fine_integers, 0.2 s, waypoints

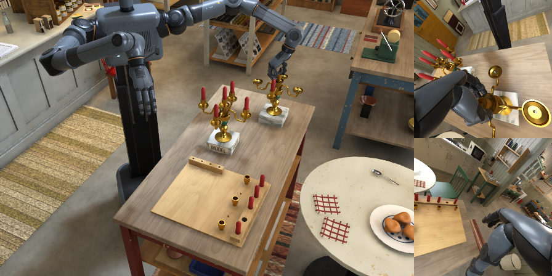R 607 -25 424, 0 0 -100, 100 0 0, 96, tips 17 -13 122, 29 106 123, 6 107 125, -18 107 121. L 339 674 272, 0 28 -96, 4 96 28, 35, tips 17 -21 124, 26 -72 125, 6 -72 125, -13 -40 67. Base. Camera 1791 -180 1205, -74 24 -63, 31 95 0
60656,-2511,42366,-22211,-22212,8,9600,1686,-1274,12192,2906,10598,12349,560,10701,12461,-1797,10681,12108,33908,67442,27205,-700,-31060,-4364,3502,1685,-2092,12387,2585,-7241,12475,560,-7247,12483,-1312,-4036,6669,0,0,0

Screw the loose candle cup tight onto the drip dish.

60644,-2503,42376,-22220,-22222,0,9600,1682,-1267,12195,2905,10593,12351,560,10697,12462,-1797,10676,12109,33978,67462,27300,6205,-29838,-4282,3508,1764,-2055,12384,2538,-7251,12471,560,-7232,12489,-1326,-4026,6623,-7,0,-2
